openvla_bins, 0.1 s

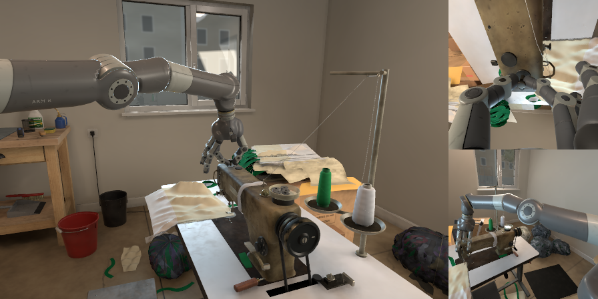R 21 40 1082, 8 87 49, -98 15 -11, 6, tips 0 -20 176, 30 94 176, 0 10 176, -30 100 175. Camera 1302, 1 -97 -24

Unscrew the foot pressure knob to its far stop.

128 127 128 128 128 128 8 128 126 129 128 128 128 128 131 129 128 128 128
